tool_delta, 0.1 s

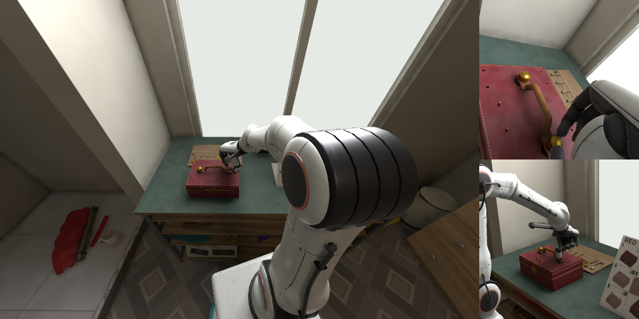R -52 585 573, -3 100 2, -61 -3 79, 7, tips 24 46 155, 25 85 157, 9 63 99, -14 59 88, -31 58 80. Base. Camera 709, 0 67 74, 100 0 0

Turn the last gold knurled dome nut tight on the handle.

R500500500500500500505t496496500i505503500m500500500r500500500l501500500 B500500500
